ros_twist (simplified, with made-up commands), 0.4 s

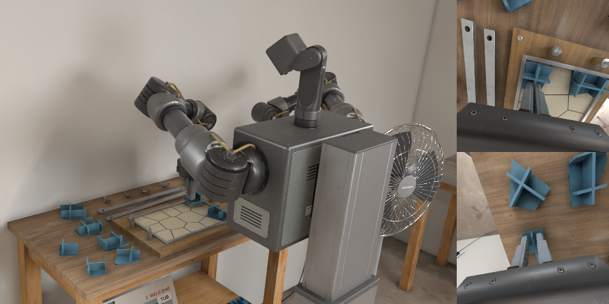R 443 -301 28, 0 0 -100, -6 100 0, 17. L 504 -32 54, 0 0 -100, -100 0 0, 3. Base. Camera -739 1078 808, 66 -67 -33, -69 -72 8

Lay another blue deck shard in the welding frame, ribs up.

right_twist: {linear: {x: 0.000, y: 0.000, z: -0.005}, angular: {x: 0.00, y: 0.00, z: 0.00}}
right_gripper: {position: 0.017}
left_twist: {linear: {x: 0.004, y: -0.003, z: -0.022}, angular: {x: 0.00, y: 0.00, z: 0.00}}
left_gripper: {position: 0.000}
cmd_vel: {linear: {x: 0.000, y: 0.000}, angular: {z: 0.000}}
